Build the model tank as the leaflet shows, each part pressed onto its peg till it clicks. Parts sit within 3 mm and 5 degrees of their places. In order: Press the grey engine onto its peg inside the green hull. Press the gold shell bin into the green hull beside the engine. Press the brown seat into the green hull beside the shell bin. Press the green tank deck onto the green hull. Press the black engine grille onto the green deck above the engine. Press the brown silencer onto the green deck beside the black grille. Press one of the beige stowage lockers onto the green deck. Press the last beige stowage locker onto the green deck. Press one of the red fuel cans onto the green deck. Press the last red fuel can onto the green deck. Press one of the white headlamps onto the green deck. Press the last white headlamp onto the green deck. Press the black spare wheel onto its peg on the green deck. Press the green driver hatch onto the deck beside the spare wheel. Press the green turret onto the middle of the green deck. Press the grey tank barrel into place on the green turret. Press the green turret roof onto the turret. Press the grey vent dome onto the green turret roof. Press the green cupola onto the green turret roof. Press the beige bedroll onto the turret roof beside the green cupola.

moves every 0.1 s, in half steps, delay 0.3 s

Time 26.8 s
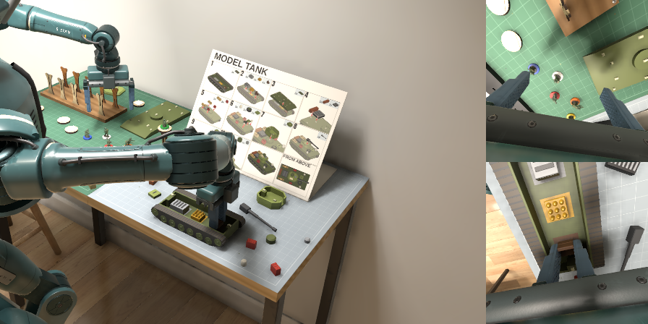C533 R494717507499600500553500585021e483628441 L412701612500600500597500525110e338634614

R500516500
R500526500
R500532500
R501536498
R501536498
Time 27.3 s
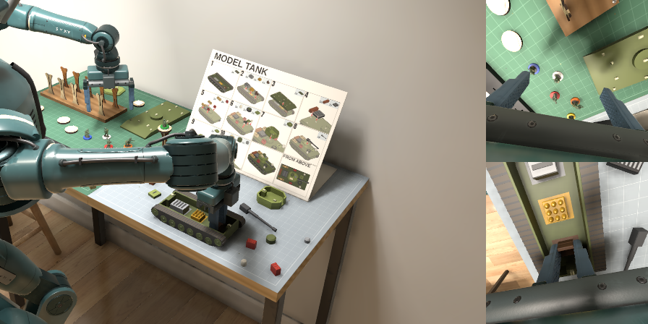C533 R494719507500600501553500585021e483629441 L412700612501600500597500525110e338634614

R501534498
R500520500
R500506500
R500504500
R500502500
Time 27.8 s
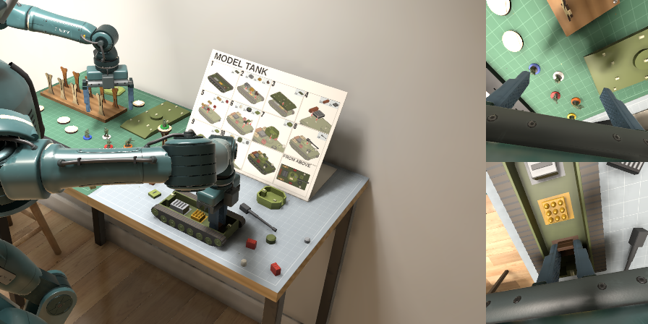C533 R494719507499600500553500585021e483629441 L412701612500600500597500525110e338634614

hold
hold
R500502500499500502510 L513504510502492501460
R500500500499500502505 L529508521502480501460
R500482500 L549512535500466500460
R501460498 L565514548500454500460
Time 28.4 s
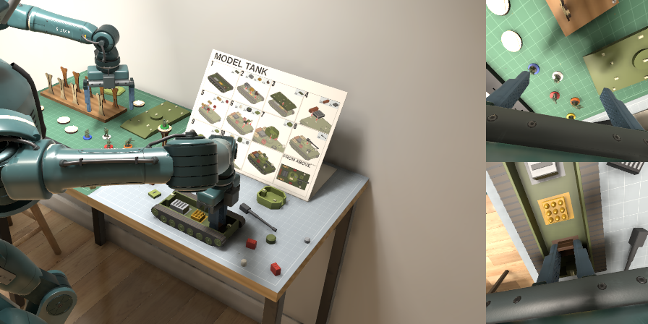C533 R493719507499600500553500585022e483629441 L412701613500600500597500526110e339634614

R504452490500506500500e496466483 L572518555500448500464
R509454478500516500500 L575518557501446498500
R520464456500534500500 L566514549503452499500
R530474434500550500500 L551510539503462499500
R537482415500562500500 L535508527501474498500
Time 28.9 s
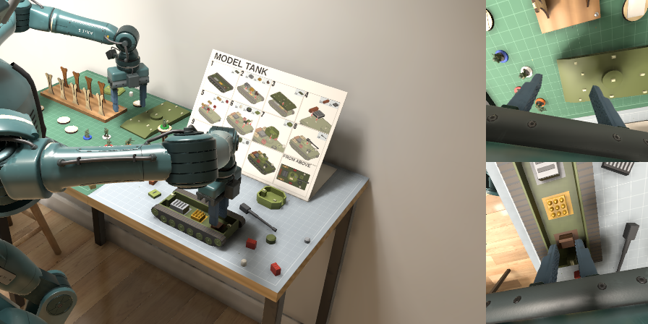C533 R494711506499600500556501583026e483623437 L428704625500600499579501561065e358635614

R541486405500568500500 L524506518501484498500
R542488403500570500500e482510416
R542488403500572500500e479514421 L502500504500498500500
R541488408500568500500
R540488414499562497500 L500500500
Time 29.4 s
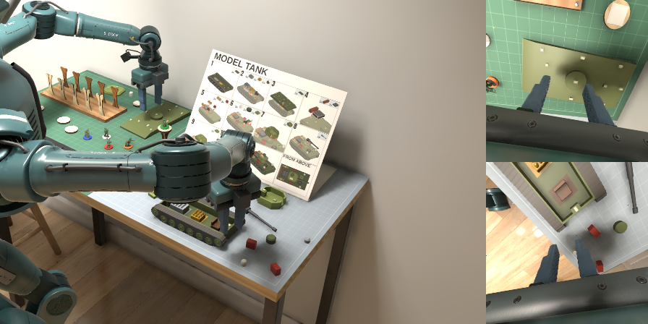C533 R504704485499600500591501542026e480622416 L439707633500600500560500580052e369637612

R531492428498552499500e480514452
R524494442500542500500e486520465
R518496460500530500500e489510476
R511498474498520499500
R505498489
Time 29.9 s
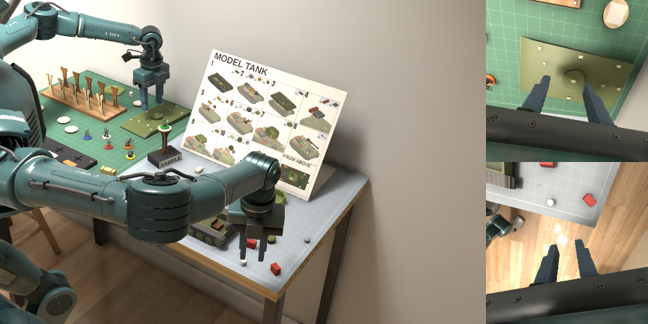C533 R514701462500600501599501484026e474625401 L439706633500600500559500581052e369637612

R502500497500502500500
hold
hold
hold
hold
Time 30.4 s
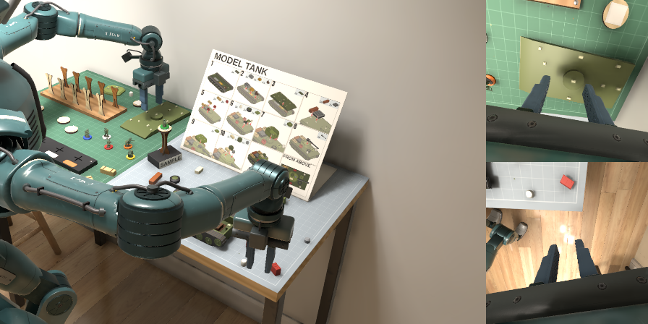C533 R517701457500600500596500471026e473625399 L439707633500600500559500581052e369637612

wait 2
L501502503
hold
L500500500
hold
L503502502
L513506506
L516514508
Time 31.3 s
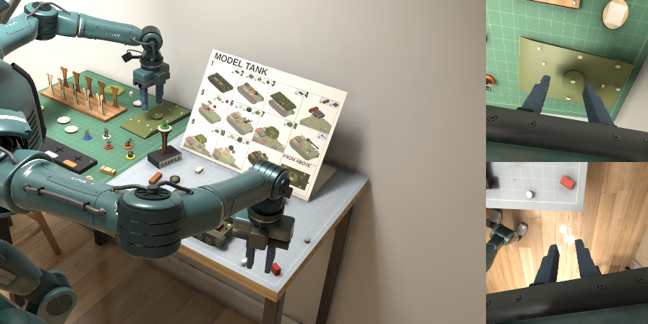C533 R517701457500600500596500472026e473625399 L439707633500600500559500581052e369638612

L513522506
L508530503
L503538502
L500536500
L500522500
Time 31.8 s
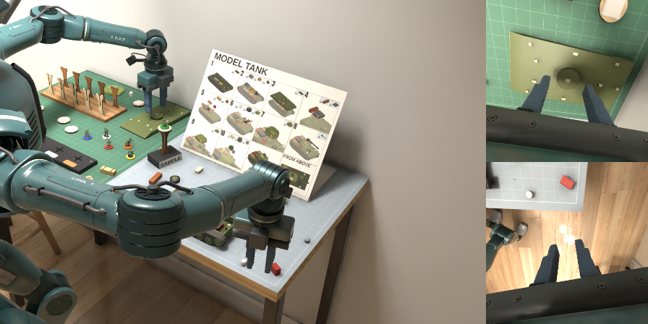C533 R517701457500600500596500472026e473625399 L442711635500600500559500581052e374640610

L499508502500500500484
hold
hold
hold
hold
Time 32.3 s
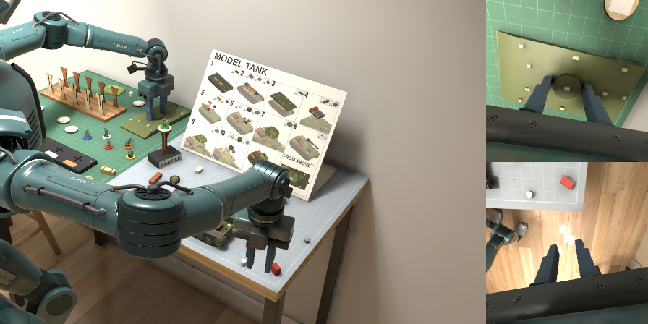C533 R517701457500600500596500472026e473625399 L442717635500600499559500581040e375643610

hold
L499480494502498501500
L496458488502496501500
L486438470500488500500e468464513
L478432448498482499500e453460515
L473444434500478500500e450468511
L472462421500472500500e457476508
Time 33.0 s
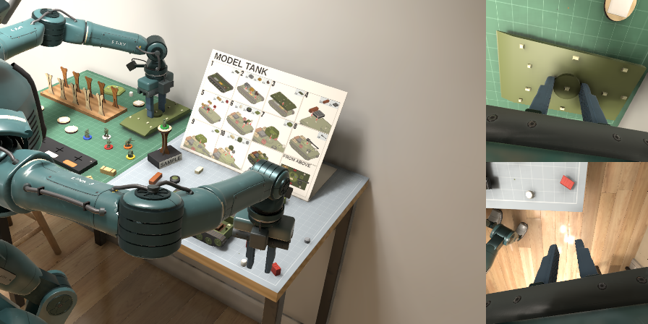C533 R517701457500600500596500472026e473626399 L441711633500600500557500582039e371638611

L471482406499466502500
L471494395497462501500
L477500389497458501500
L484500386499456502500
L495502384499458502500
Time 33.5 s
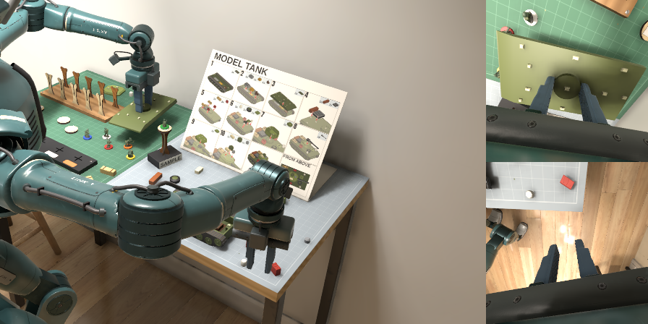C533 R517701457500600500596500472026e473625399 L433700608500600500530500596039e360632614

L502502383498456499500
L510500386498454499500e555492487
L519500387500454500500
L529500393499454502500
L538502394499454502500
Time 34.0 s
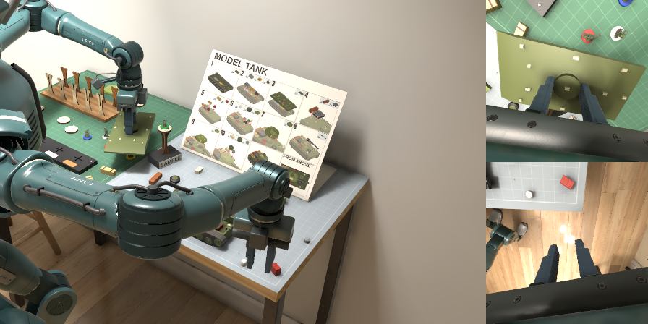C533 R517701457500600500596500472026e473626399 L432700579501600500492500600039e368632612

L548502398500454500500
L554500399500456500500
L562500404498456499500
L568502410498458499500e585504428
L572504415500460500500e579506422
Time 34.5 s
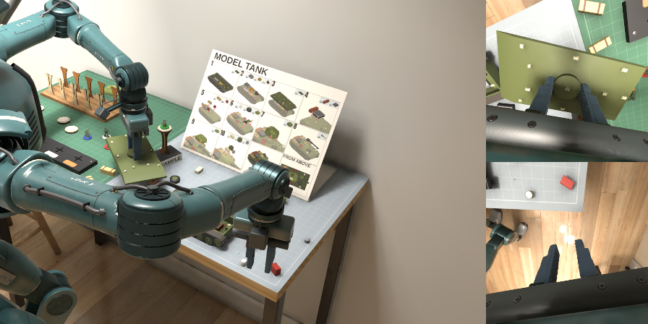C533 R517701457500600500596500472026e473626399 L442700550500600500451500587039e394633601

L573508421500462500500e569508420
L567512434499468497500
L559512452499476497500
L542510467498482499500
L527508479500488500500
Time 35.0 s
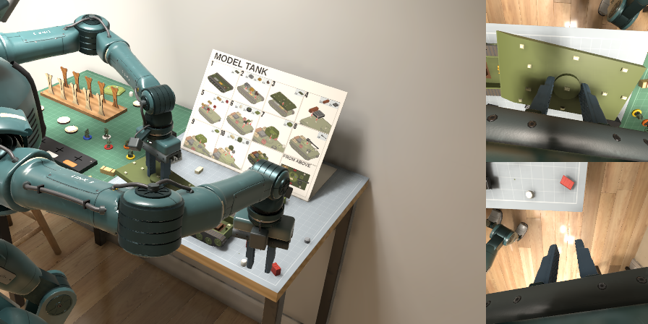C533 R517701457500600500596500472026e473625399 L462702526500600499422500562039e414635579

L513502491
L503500499
hold
hold
L519500496
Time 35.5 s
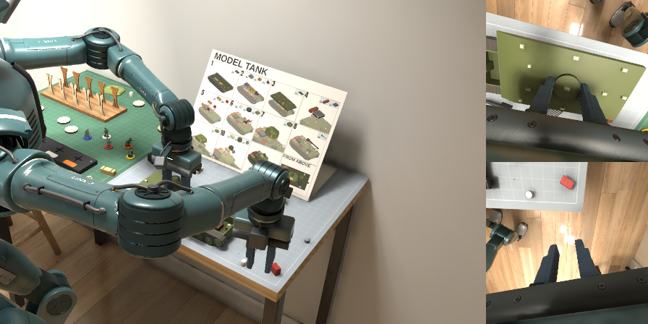C533 R517701457500600500596500472026e473625399 L470704519500600499415500552039e418637572

L538502488501500498500
L542502486
L535502489
L530502490
L526502493499502497500
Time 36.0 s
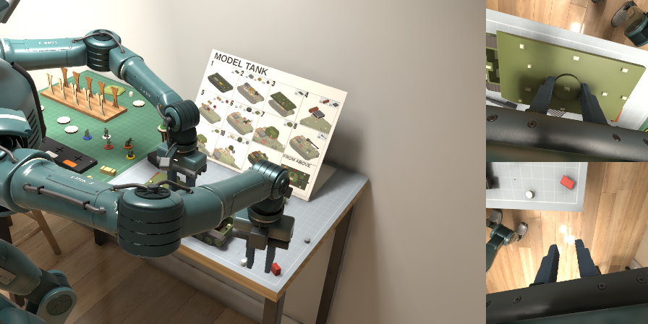C533 R517701457500600500596500472026e473625399 L475704518500600500415501553039e421638566

L520502494
L518502494
L511502497
L506504499
L503510499
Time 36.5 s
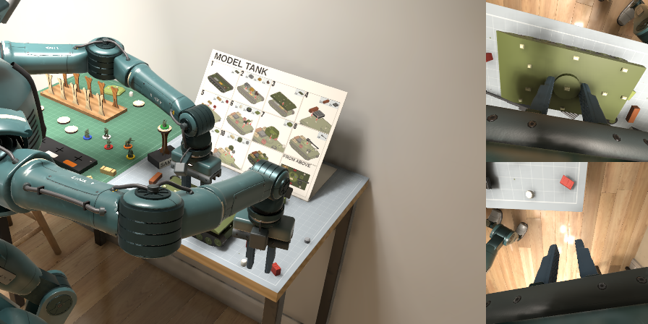C533 R517701457500600500596500472026e473625399 L483705516501600499415502553039e423639560

L501514498
L500514500
L499514502
L500522500
L500530500
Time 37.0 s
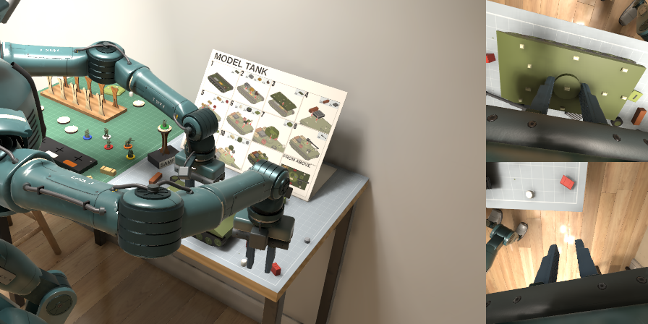C533 R517701457500600500596500472026e473625399 L484708515501600499415501553039e423641559

L499538502
L499544502
hold
L500540500
L500522500
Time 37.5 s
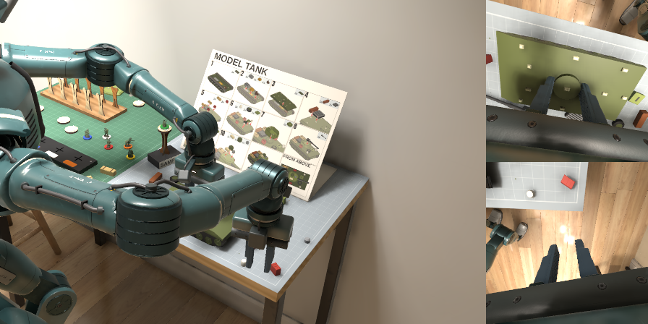C533 R516700457500600500596500472026e473625399 L484709515501600500415501553039e424642558

L500504500
L500500500
L500498500
hold
hold
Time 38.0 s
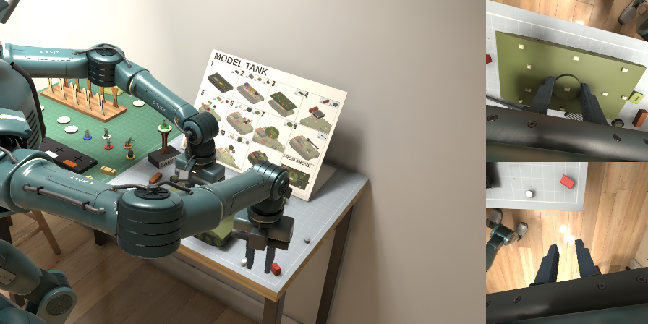C533 R517701457500600500596500472026e473625399 L484709515501600500415501553039e424641558

L500500500500500500510
L500500500500500500505
hold
hold
L500498500
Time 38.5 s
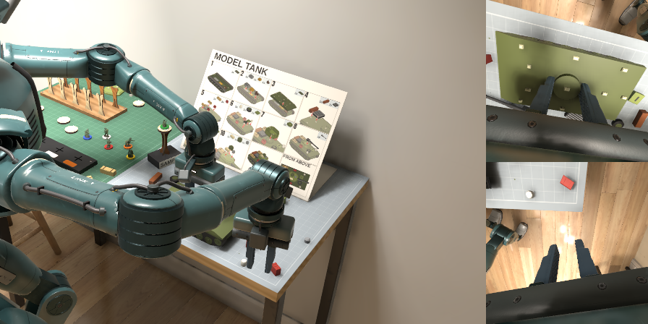C533 R517700457500600500596500472026e473625399 L484709515501600500415501553043e424641558

L501482506500502500500
L501464513500506500500
L505464534500518500500
L509474557500532500510
L511492580501544503500
L511508592501548503500
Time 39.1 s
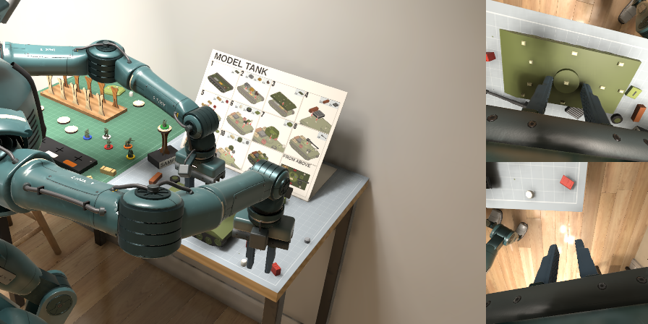C533 R517701457500600500596500472026e473625399 L484703517501600500418501557044e423638561

L509528576500540500500
L508542555500530500500
L504544531502520501500
L502536515
L501518506501502498500
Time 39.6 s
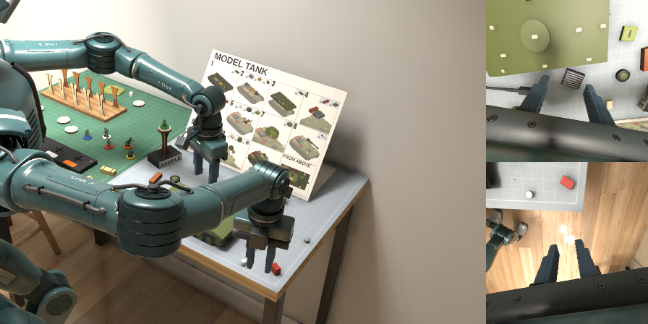C533 R517701457500600500596500472026e473625399 L487705538500600499445501583054e419640569

hold
hold
L500500500500500500500
L500504500
L499518497
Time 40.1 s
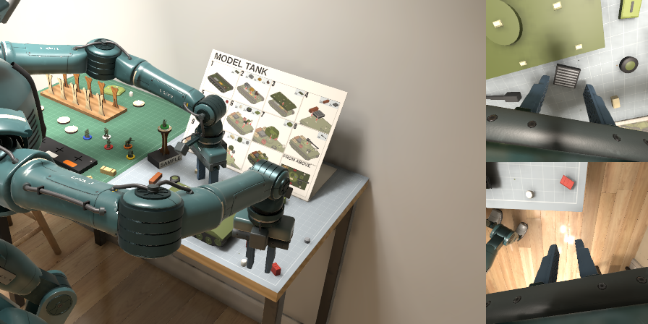C533 R517701457500600500596500472026e473625399 L487711541500600500450500587054e419643569

L499532497
L499536497
L500532500
L500520500
L500510500500500500481
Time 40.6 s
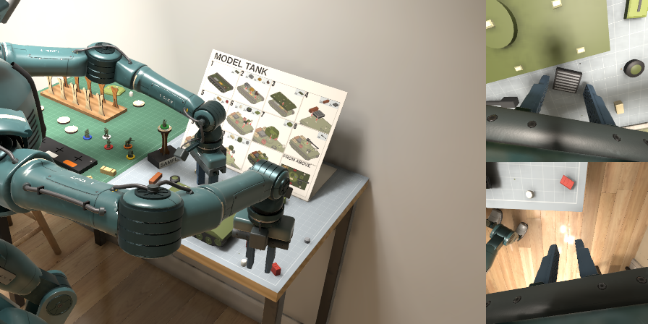C533 R517701457500600500596500472026e473625399 L487717541500600500450500587054e419646568

hold
hold
hold
hold
L500500500500500500493
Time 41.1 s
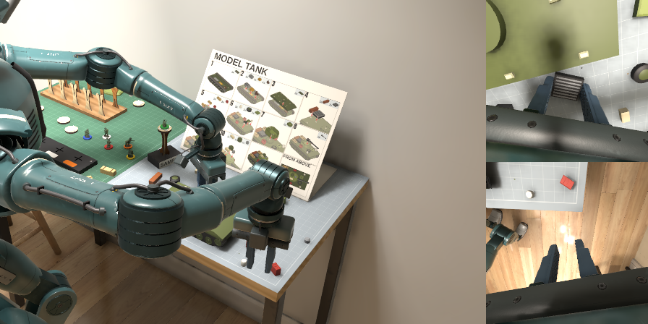C533 R517701457500600500596500472026e473625399 L487720541500600500450500587041e419648567

L500500500500500500504
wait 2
L500478500
L498456499500502500500
L496438495500508500500
L494432491500516500500
L486442484500528500500
L477460476499542502500
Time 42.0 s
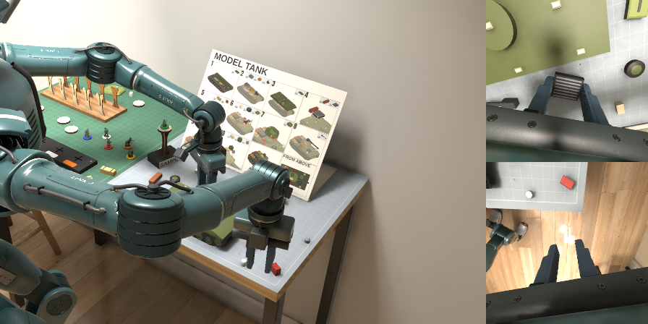C533 R517701457500600500596500472026e473625399 L487711540500600500453500588041e419643569

L471478468499558502500
L467488463498568499500
L463496461498572499500
L463504461500570500500
L467510463500562500500
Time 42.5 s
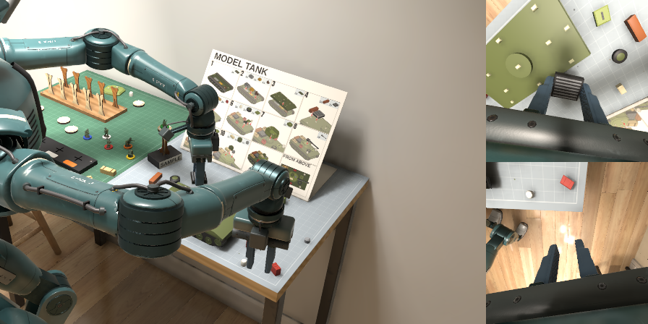C533 R517701457500600500596500472026e473625399 L479701532501600500504500600041e418637573

L472514469500554500500
L481514478499538502500
L487514487499522502500
L494508494500510500500
hold
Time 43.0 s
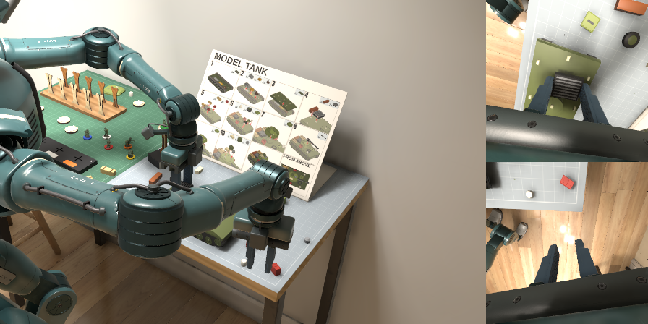C533 R517701457500600500596500472026e473625399 L472704524501600500549500587041e417638574

hold
L500506500498500499500
L500512500499498497500
L500512500499498497500
L500510500
L500510500
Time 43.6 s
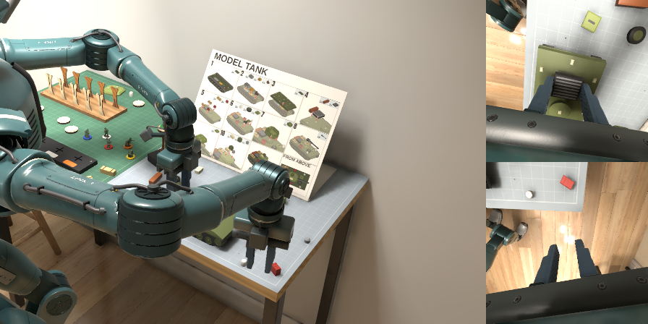C533 R517701457500600500596500472026e473625399 L471706523501600499553500585041e417639574

L500512500
L500516500
L500524500
L500532500
L500536500
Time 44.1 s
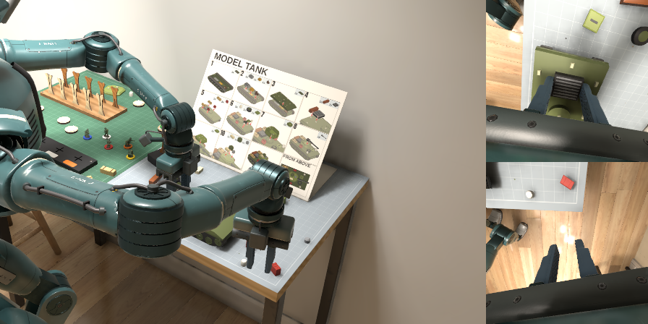C533 R517700457500600500596500472026e473625399 L471708523502600499552499585041e417640574

L500536500
L500534500
L500518500
L500504500
L500502500
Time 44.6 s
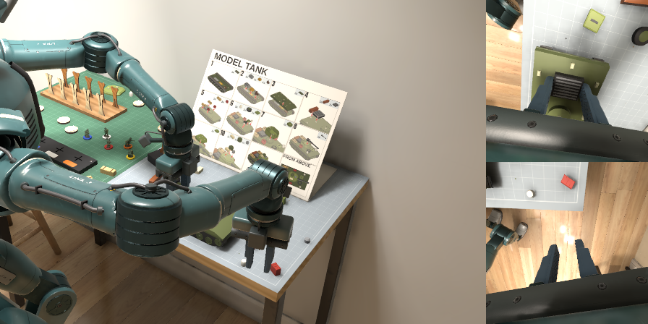C533 R516700457500600500596500472026e473625399 L471709523503600499552499585041e417641574

hold
hold
hold
L500500500499500502510
L500500500499500502505
